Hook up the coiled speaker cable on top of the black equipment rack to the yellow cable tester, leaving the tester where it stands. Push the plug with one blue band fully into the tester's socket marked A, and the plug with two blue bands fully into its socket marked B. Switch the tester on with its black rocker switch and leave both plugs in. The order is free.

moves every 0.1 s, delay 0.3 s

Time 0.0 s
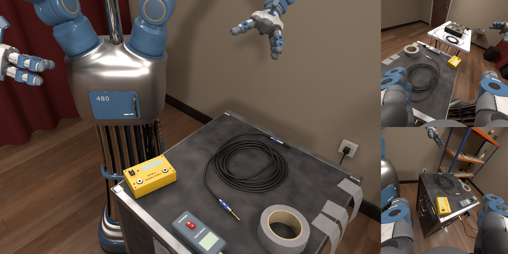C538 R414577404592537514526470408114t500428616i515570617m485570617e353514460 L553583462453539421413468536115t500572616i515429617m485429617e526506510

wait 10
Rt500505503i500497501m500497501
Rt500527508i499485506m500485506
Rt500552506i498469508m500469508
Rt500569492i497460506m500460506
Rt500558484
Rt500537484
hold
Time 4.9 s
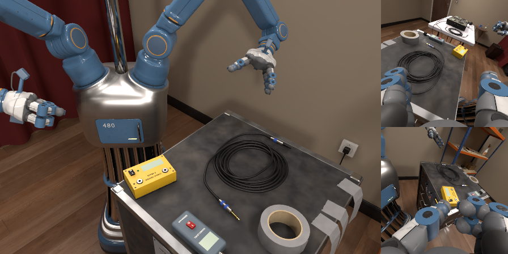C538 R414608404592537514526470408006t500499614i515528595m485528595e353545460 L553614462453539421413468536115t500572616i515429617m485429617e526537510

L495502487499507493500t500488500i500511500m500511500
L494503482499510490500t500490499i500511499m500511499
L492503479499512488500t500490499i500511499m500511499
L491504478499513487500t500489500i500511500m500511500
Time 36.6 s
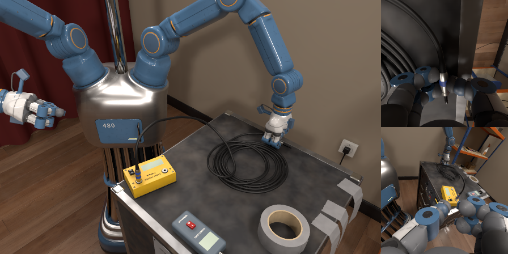C538 R414608403592537513525471408006t500499614i515528595m485528595e354545460 L577660437502600495569502573006t500514604i516484608m485485608e537556484

R510505496507510504500 L482469488503493513500
R510504496506511504500 L478470485504493515500t500487489i499513490
R510504496506511504500 L475472483504492516500
R510505496507510504500 L474476481504491516500
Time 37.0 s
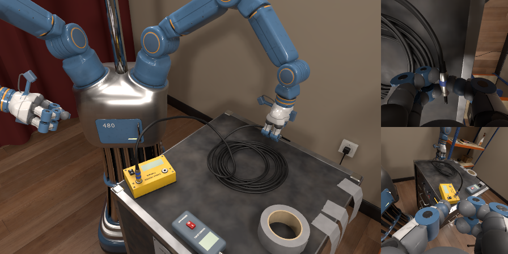C538 R418610402591541506515479403006t500499614i515528595m485528595e355544461 L573650434491600498563507577006t500513604i516484608m485485608e535553485

R511506496507510504500 L473478480504491516500
R511506496506511505500 L472481479504492516500
R510505496506510505500 L472483479504492516500
R510505497506510504500 L472485479504491516500
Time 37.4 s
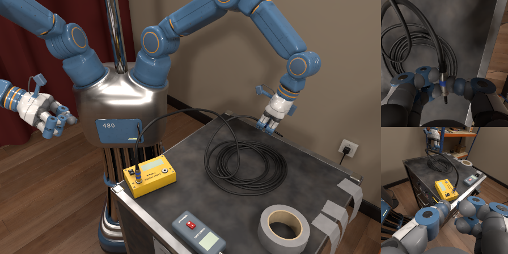C538 R422612400589545497502488401006t500499614i515528595m485528595e358541463 L564638428472596501553515584006t500513604i516484608m485485608e534554481

R510507496506510504500 L471486479504491516500
R511507496506510504500 L470487479504492516500
R511507497507511504500 L469489479504492517500
R510507497507511504500 L467490480504491517500
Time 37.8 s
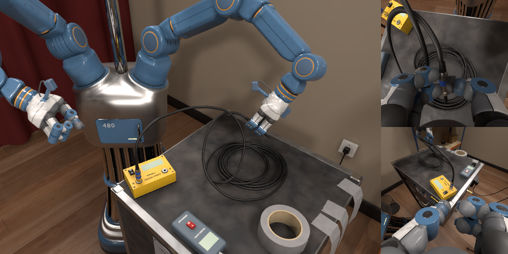C538 R427615398584553487485499401006t500499615i515528595m485528595e361539463 L550630418447585501534520592006t500513604i516484608m485485608e535559476

R510507497506510504500 L466492481504491516500
R510508497506510504500 L464494482504491516500
R510508497506510504500 L461495482503492516500
R511509497507510504500 L458498484503492516500
